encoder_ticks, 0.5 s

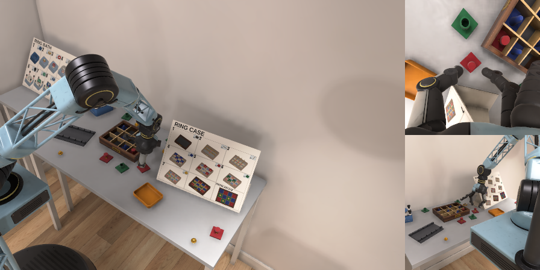R joints 56 43 41 116 -31 33 -25, 609 -185 873, 6 16 -99, 87 47 13, 42, tips 0 -33 176, 30 123 158, 0 31 178, -30 125 157. Torso joints 509. Camera -210 -905 1987, 67 35 -65, 54 -83 11
2681,2539,2511,3370,1690,2426,1767,42,0,-33,176,30,123,158,0,31,178,-30,125,157,509

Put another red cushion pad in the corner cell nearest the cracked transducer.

2669,2544,2498,3371,1688,2415,1770,36,0,-29,176,30,125,157,0,27,178,-30,125,157,508
